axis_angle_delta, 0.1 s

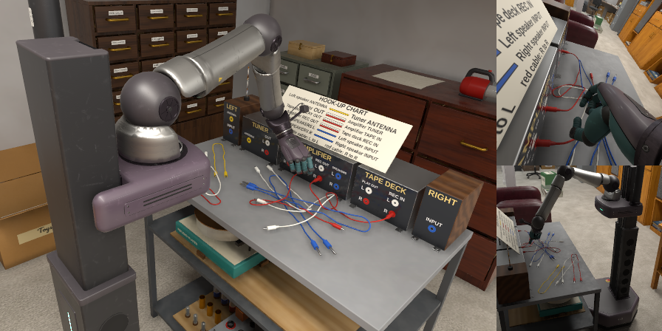R 640 35 77, 31 -8 -95, -29 -96 -2, 12, tips 17 28 106, 17 66 108, 6 43 74, -10 41 65, -22 39 59. Base. Camera -328 -666 697, 63 63 -46, 73 -68 6

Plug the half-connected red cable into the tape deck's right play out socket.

position: -2.8 -5.3 0.4; rotation: 0.00 -0.11 -0.99 18.1; gripper: 1.3; thumb: 0.0 0.0 0.0; index: 0.0 0.0 0.0; middle: 0.0 0.0 0.1; ring: 0.0 -0.1 0.0; little: 0.1 0.0 -0.1
